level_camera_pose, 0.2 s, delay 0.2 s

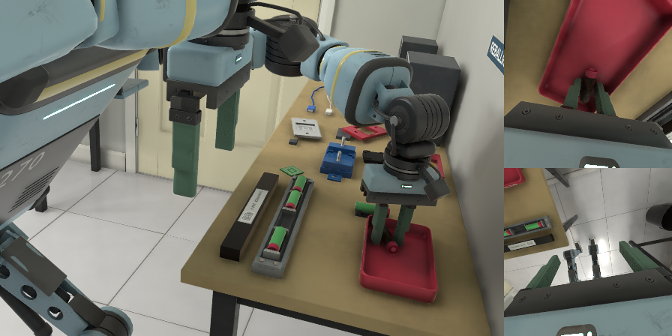R -26 211 463, 0 100 0, -26 0 -97, 110. L 267 430 693, 1 100 0, -100 1 -5, 27. Base. Camera 446, 4 42 90, 100 -9 0
R493553366500600500474500403110 L567607423501600500400501495027 B500500500

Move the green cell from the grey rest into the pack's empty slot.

L567605423501600500400501493027
